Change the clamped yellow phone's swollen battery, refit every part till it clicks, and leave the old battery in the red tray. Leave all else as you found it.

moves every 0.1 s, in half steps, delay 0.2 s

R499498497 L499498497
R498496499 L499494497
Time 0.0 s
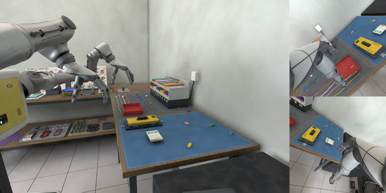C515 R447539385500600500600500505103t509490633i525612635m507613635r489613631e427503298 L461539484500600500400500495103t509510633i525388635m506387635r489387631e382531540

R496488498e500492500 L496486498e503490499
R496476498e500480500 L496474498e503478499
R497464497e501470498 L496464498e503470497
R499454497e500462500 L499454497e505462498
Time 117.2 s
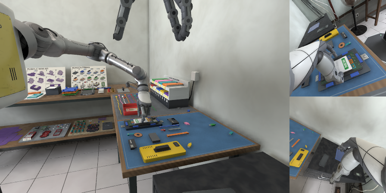C515 R503489327500600500600500505103t509490633i525612635m507613635r489613631e482453240 L492581440485599499469496595039t513487628i516411629m507453580r489457571e421490489

hold
hold
L499506497497500497500t500501501i500500501
L498514499496500494500
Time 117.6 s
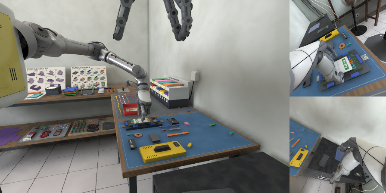C515 R503489327500600500600500505103t509490633i525612635m507613635r489613631e482453240 L492580440485599499469496595039t513487628i516411629m507453580r489457571e421490489

L498518499496500494500
L498518499
L497512497
hold
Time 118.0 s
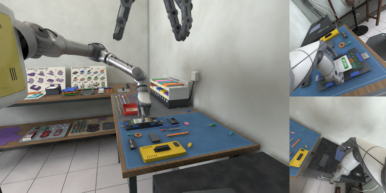C515 R503489327500600500600500505103t509490633i525612635m507613635r489613631e482453240 L492583440488599496469500595040t513488629i516411630m507453580r489457571e420491489

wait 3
Lt501497498i500502498
L498500499t502494495i500505495
hold
L499500497t501496496i500504495
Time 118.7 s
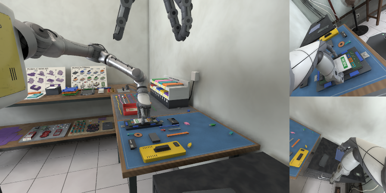C515 R503490327500600500600500505103t509490633i525612635m507613635r489613631e482453240 L492585440488599496469500595039t513488628i516411630m507453580r489457571e420492489

Lt499503502i500505497
Lt499498503i500503500r500500499
Lt500496502i501503501m500500497r500499497
Lt501493499i501504499r500500497
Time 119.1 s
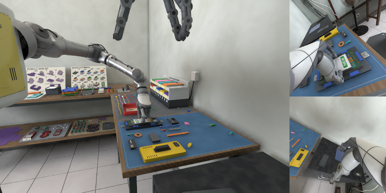C515 R503489327500600500600500505103t509490633i525612635m507613635r489613631e482453240 L492585440488599496469500595032t514484624i516418624m507453580r489457571e420493489

Lt501493497i501505498m500500496r500500497
Lm500500497r500500498
Lt500495498r500499498
L498496499t500494499
